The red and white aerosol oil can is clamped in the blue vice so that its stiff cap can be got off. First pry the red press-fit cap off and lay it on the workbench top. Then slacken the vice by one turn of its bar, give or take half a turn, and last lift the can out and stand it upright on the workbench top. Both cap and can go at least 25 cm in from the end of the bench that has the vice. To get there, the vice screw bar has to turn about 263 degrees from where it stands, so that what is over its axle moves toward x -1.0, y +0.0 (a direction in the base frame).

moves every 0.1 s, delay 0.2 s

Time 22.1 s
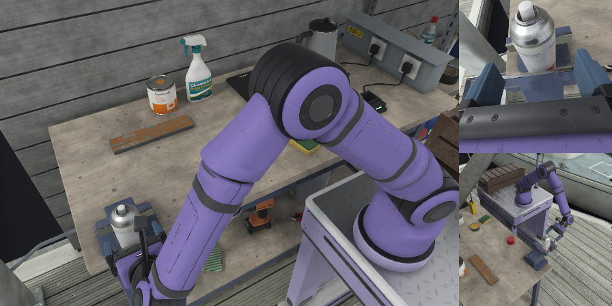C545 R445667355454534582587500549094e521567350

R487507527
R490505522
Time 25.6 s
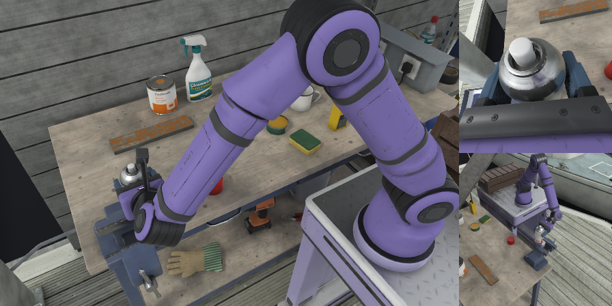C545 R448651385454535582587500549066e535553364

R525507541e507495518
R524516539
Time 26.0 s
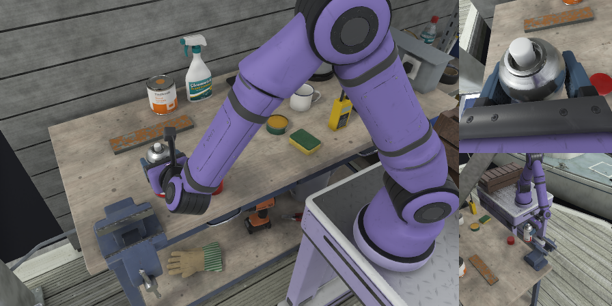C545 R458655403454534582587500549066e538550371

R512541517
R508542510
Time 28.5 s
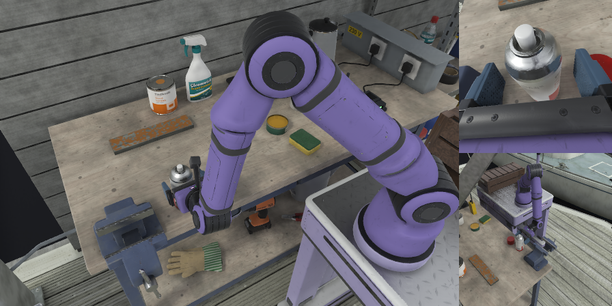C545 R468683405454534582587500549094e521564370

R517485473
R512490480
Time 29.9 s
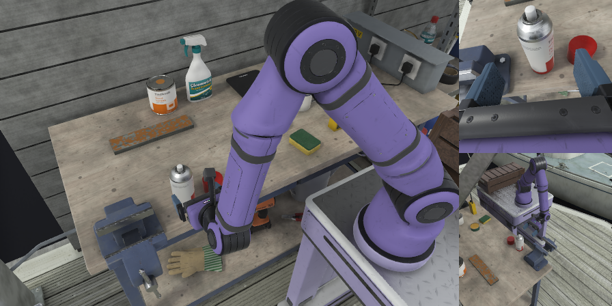C545 R476676391454534582587500549094e527559364

done
